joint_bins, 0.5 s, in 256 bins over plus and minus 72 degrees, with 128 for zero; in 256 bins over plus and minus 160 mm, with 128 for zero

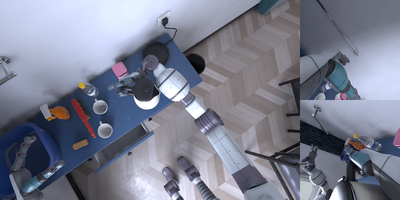R joints 72 13 -25 55 110 -91 20, 780 6 1011, -75 66 3, 63 73 -25, 0, tips 85 117 98, 31 51 88, 7 58 84. L joints 45 42 11 117 72 -53 77, 725 320 1279, 38 -92 -6, -92 -39 3, 119, tips 21 13 152, 30 -130 154, 6 -130 154. Torso joints 473. Camera 601 -46 1855, 12 -8 -99, -56 -83 0

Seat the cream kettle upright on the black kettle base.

127 129 129 132 126 132 131 0 128 128 128 127 127 127 129 128 127 128 128 128 128 128 128 128 255 128 128 128 128 128 128 128 128 128 128
